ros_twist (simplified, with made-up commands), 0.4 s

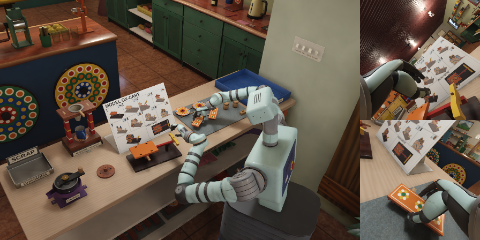R 585 -395 840, -3 35 -94, 100 9 0, 28, tips 13 11 104, 13 67 105, 5 36 58. L 577 -68 973, 66 -21 -72, -70 20 -69, 23, tips 13 -22 105, 18 -57 106, 3 -58 105. Base. Camera -68 1143 2088, 36 -71 -60, -88 -48 4

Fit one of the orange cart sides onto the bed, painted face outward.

right_twist: {linear: {x: 0.000, y: -0.001, z: 0.019}, angular: {x: 0.00, y: 0.00, z: 0.00}}
right_gripper: {position: 0.014}
right_thumb: {thumb_x: 0.000, thumb_y: 0.000, thumb_z: 0.000}
right_index: {index_x: 0.000, index_y: 0.000, index_z: 0.000}
right_middle: {middle_x: 0.000, middle_y: 0.001, middle_z: -0.007}
left_twist: {linear: {x: 0.000, y: 0.000, z: 0.000}, angular: {x: 0.00, y: 0.00, z: 0.00}}
left_gripper: {position: 0.023}
left_thumb: {thumb_x: 0.000, thumb_y: 0.000, thumb_z: 0.000}
left_index: {index_x: 0.000, index_y: 0.000, index_z: 0.000}
left_middle: {middle_x: 0.000, middle_y: 0.000, middle_z: 0.000}
cmd_vel: {linear: {x: 0.000, y: 0.000}, angular: {z: 0.000}}
